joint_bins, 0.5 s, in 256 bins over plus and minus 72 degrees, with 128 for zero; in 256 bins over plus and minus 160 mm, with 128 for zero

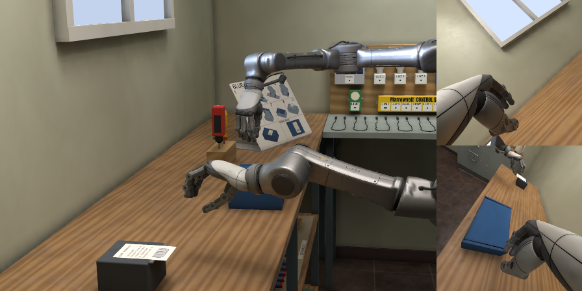R joints 75 48 -65 84 96 -67 -23, 726 -152 161, -6 -16 -99, 32 93 -17, 19, tips 16 33 134, 25 68 136, 7 69 135, -11 69 132. L joints 19 50 -3 91 67 -28 -19, 758 486 141, 66 -15 -74, -70 25 -67, 30, tips 15 -27 135, 25 -73 136, 6 -74 135, -11 -75 131. Torso joints 721. Base. Camera 440 1839 566, 19 -96 -21, -98 -19 -3

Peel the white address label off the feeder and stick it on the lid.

128 128 128 128 128 128 128 48 128 128 128 128 128 128 128 128 128 128 128 128 123 134 139 112 156 143 105 73 128 128 128 128 128 128 128 128 128 128 128 128 128 128 128 128
